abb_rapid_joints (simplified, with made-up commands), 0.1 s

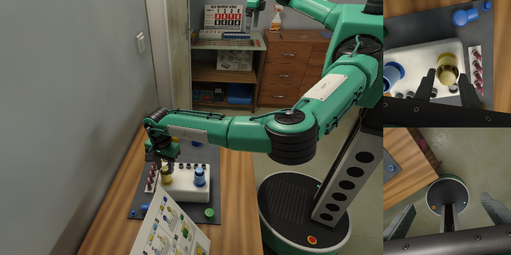R joints 103 29 -75 106 -72 106 -99, 494 -80 475, 0 0 -100, 0 -100 0, 110. L joints 74 75 -87 79 88 -76 99, 553 622 154, 0 0 -100, 100 7 0, 39. Torso joints 727. Base. Camera 197 1049 764, 39 -68 -62, -88 -48 -2
T_ROB_R: MoveAbsJ [103.4,29.1,-75.4,106.4,-72.3,106.4,-98.6], v10, fine, tool0;
T_ROB_R: g_MoveTo 110.0;
T_ROB_L: MoveAbsJ [73.5,74.7,-87.2,79.3,88.3,-76.3,98.5], v10, fine, tool0;
T_ROB_L: g_MoveTo 39.1;
Set_torso [727.0];
Set_base [0.0,0.0,0.0];

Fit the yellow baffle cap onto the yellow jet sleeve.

T_ROB_L: MoveAbsJ [73.5,74.8,-87.1,79.3,88.3,-76.3,98.5], v10, fine, tool0;
T_ROB_L: g_MoveTo 39.6;
